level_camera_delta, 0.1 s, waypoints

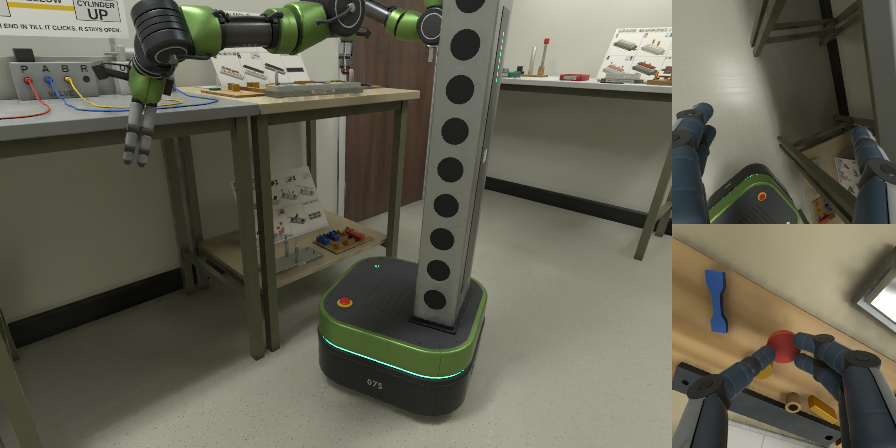R 41 48 1594, -3 100 4, -24 3 -97, 17, tips 0 -17 145, 12 17 146, -12 17 147. L -382 151 782, -42 90 15, -35 -31 88, 126, tips 0 75 145, 12 -74 147, -12 -74 147. Base. Camera 974, 0 39 92, 100 -1 0

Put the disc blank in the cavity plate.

R461474434520477526485t500510496i500491497m500491497 L500500499500500500500 B501500500
